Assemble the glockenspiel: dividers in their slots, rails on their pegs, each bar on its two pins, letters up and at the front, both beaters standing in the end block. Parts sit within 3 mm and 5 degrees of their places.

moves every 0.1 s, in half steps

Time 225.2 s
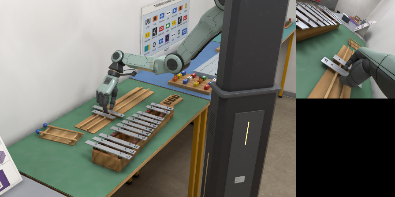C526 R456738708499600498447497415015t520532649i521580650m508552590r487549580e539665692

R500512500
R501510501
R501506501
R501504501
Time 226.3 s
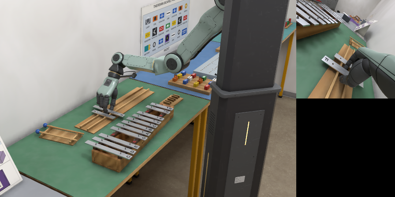C526 R457740708499600498447497415011t520535649i521578650m508552590r487549580e539665692

Rt500505500i501495500
Rt500502499i500498499
Rt500506498i501494498m500500498r500500498
Rt501509497i501491497m500499496r500500496
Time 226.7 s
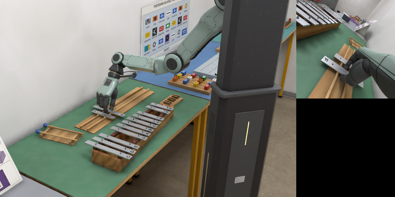C526 R457740708499600498447497415009t520537649i521577650m508552590r487549579e539665692

Rt501510497i501491498
Ri501491498m500500496r500500496
Rm500500496r500500497
Rm500500496r500500497
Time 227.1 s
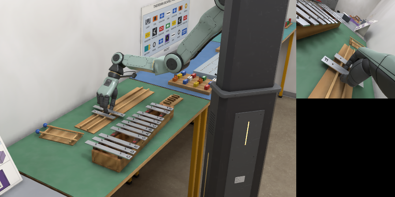C526 R457740708499600498447497415007t520538648i521576650m508552585r487549574e539665692

Rm500500496r500501497
hold
R500490500m500500496r500501497
R500472500
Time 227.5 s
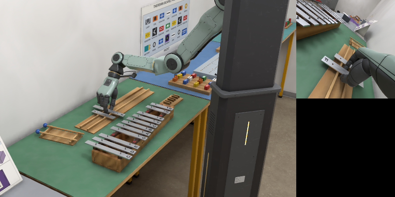C526 R456739708499600498447497415007t520538648i521576650m508552580r487550571e539665692

R502454490m500500497r500501497
R505438472
R507432448497500497500m500501498r500501498
R512436420496498496500
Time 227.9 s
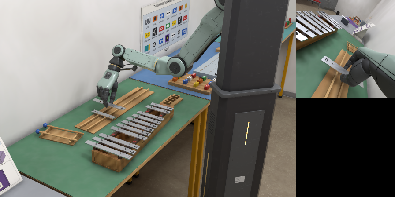C526 R457726702499600497447497415007t520538648i521576650m508552577r487551568e543668687

R517446402
R522458392497500497500
R525470387
R530478386
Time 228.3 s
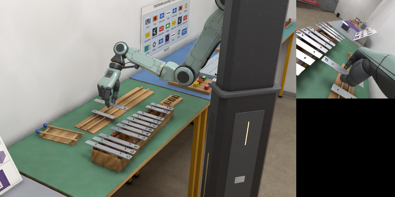C526 R462716679501600497447498415008t520538648i521576650m508553576r487551568e551675676

R531486387
R532490386499498501500
R532494386
R534498387499500501500
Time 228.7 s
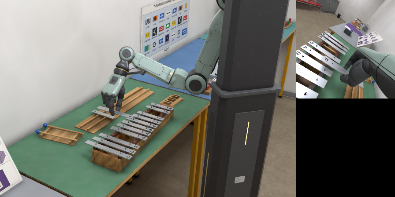C526 R470714654500600497448498415008t520538648i521576650m508553576r487551568e562679666

R535502389
R535504389500500503500
R533508399
R528516414
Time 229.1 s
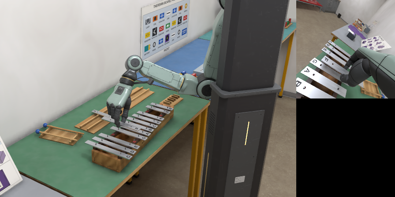C526 R477715630499600498447498415008t520538648i521576650m508553576r487551568e572682660

R518522439
R509526468
R504522489
R501510499499498501500
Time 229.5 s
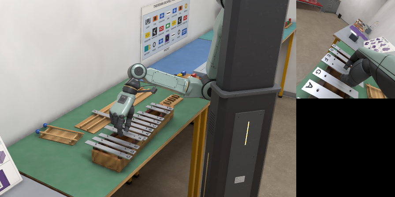C526 R480720621499600498448498415008t520538648i521576650m508553576r487551568e576682659

hold
R500500500
hold
hold
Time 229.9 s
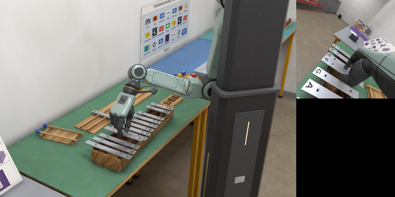C526 R480720621498600498448497415008t520538648i521576650m508553576r487551568e576682659

hold
R500502500501500499500
R500504497504500496500
R500506497506500495500
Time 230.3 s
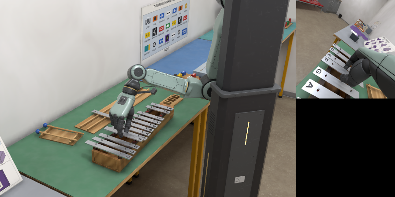C526 R480721621500600499448499414008t520538648i521576650m508553576r487551568e575682659

R499508499506500495500
R500508500
R500506500
hold
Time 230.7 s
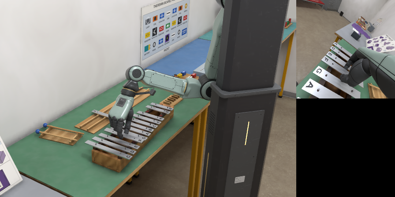C526 R480722621502600502448503414008t520538648i521576650m508553576r487551568e574682659

hold
hold
hold
hold
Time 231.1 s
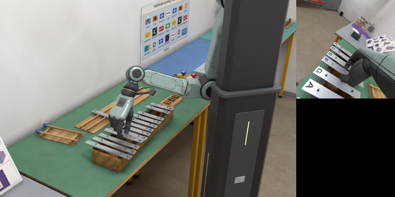C526 R480722621502600502448503414008t520538648i521576650m508553576r487551568e574682659

R501500501501502501500t501504499i501495499m500501500
Rt500501500i500499500m500500501
Rt500499500i500501500m500499500
Rm500499500
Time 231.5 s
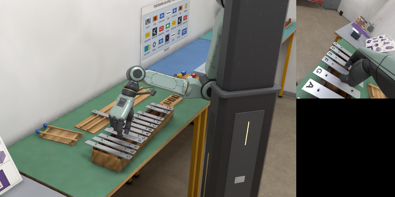C526 R480722621501600502448503415009t520538648i521578650m508553577r487551568e575682659

R500500500t500498500i500501500
Rt500498500i500501500
Rt500496500i499502500
Ri499503499
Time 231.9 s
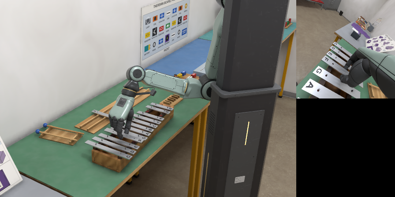C526 R480722621501600502448503415010t520537648i520578650m508552576r487551568e575682659

R500498500i499503500
R501482501t500496501
R504466507500502500500t500496501
R514462531500504500500i500499500m500500504r500499503
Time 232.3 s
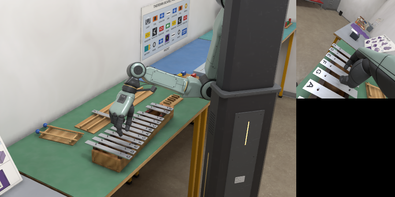C526 R481717623501600502447502415015t520533649i520581650m508552576r487551568e574682659

R526468557501508501500i500499500m500500507r500499506
R539476583503512503500m500500510r500499508
R548482602503512503500r500499507
R551488609503514503500m500500506r500499506
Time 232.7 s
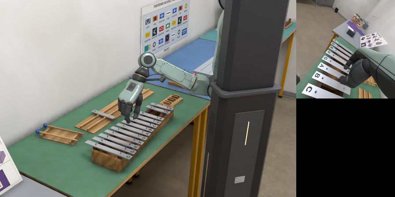C526 R490712642498600503440501420015t520532649i520580650m508552586r487549576e584683660

R550492611504514502500r500499504
R550492608506514500500
R548492605507514502500m500501501
R546494603505514503500
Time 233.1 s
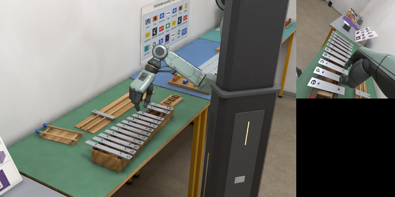C526 R500710666496600505431501427015t520532649i520580650m508552589r487548579e593682658

R548494602504512502500
R548494602506512500500
R545494602506514500500
R545494602506514500500
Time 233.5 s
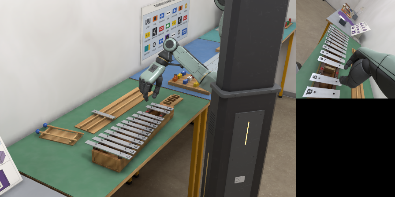C526 R510709688494600507424500435015t520532649i520580650m508553589r487548579e594682655

R545494602507514499500
R546494603507514499500
R549494606506514500500
R550494611507514502500
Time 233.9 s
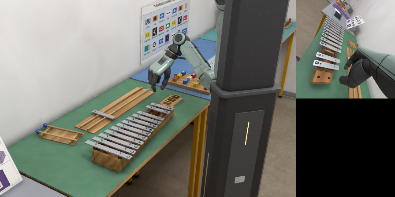C526 R521707711493599511418500443015t520532649i520580650m508553589r487548579e589683658

R551496612507514502500
R551496612506514500500
R550496611504514499500
R549498606504514499500
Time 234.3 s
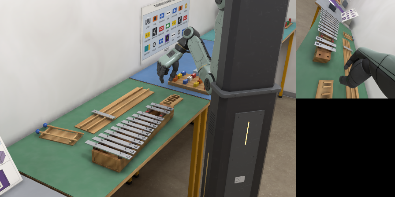C526 R532706736492599514412500452015t520532649i520580650m508553589r487548579e584682670

R542502596507512499500
R534508574507510499500
R521514548
R510516526501504499500
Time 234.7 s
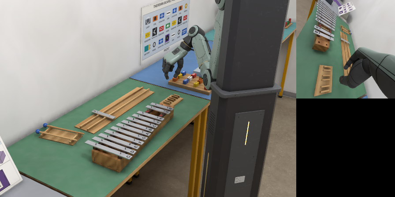C526 R538708750493598517410501457015t520532649i520580650m508553589r487548579e584681679

R504510510
hold
hold
hold
B500500499
